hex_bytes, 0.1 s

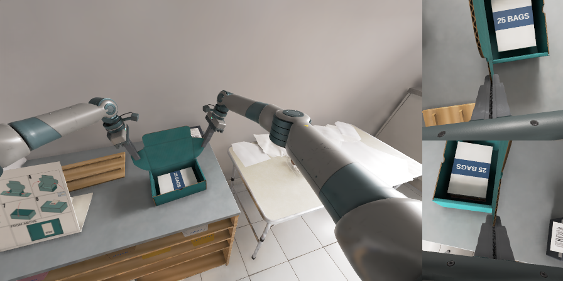R -39 559 665, -42 89 -17, -36 0 93, 2. L -339 534 546, 16 98 6, 36 0 -93, 2. Base. Camera 720, 0 63 78, 100 0 0

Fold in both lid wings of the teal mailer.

7FC7E88057C47FB85FFFF7FF8128058107FF78DFFF800800800
